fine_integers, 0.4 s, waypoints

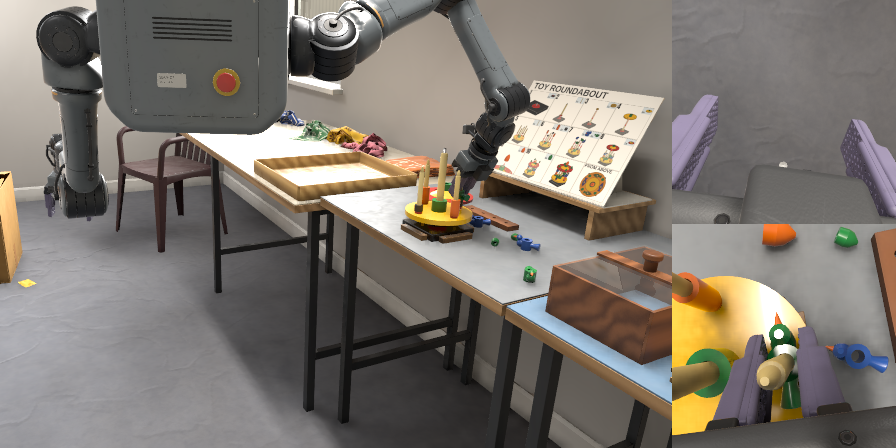R 276 -602 901, 46 20 -86, 41 -91 0, 23. L 479 454 754, 21 11 -97, 1 -99 -11, 94. Base. Camera -1173 -177 1300, 94 -7 -32, -6 -100 4
27650,-60170,90079,-28699,-6089,-7734,2286,47894,45392,75429,-30111,4,-3238,9400,0,0,0

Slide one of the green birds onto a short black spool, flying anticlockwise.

27657,-60163,90105,-28735,-6087,-7714,3786,47899,45384,75434,-30116,4,-3243,9400,-6,12,4
